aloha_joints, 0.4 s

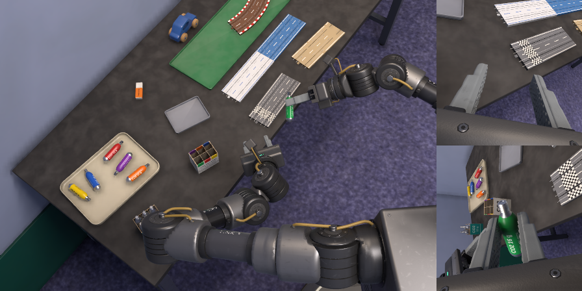R joints 68 -9 -67 55 -46 3 -71, 582 259 164, 5 88 -48, 48 -44 -76, 21. L joints 41 72 -87 138 35 -67 -112, 480 370 120, 84 8 -54, 17 -98 12, 51. Torso joints 732. Camera -159 447 1393, 45 2 -89, -6 -100 -6
[0.718, 1.249, -1.522, 2.405, 0.619, -1.167, -1.951, 0.46, 1.186, -0.161, -1.161, 0.955, -0.804, 0.044, -1.232, 0.19, 0.732]

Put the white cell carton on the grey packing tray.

[0.396, 1.170, -1.334, 2.376, 1.185, -1.127, -2.512, 0.68, 1.195, -0.107, -1.188, 1.082, -0.748, -0.021, -1.316, 0.00, 0.731]
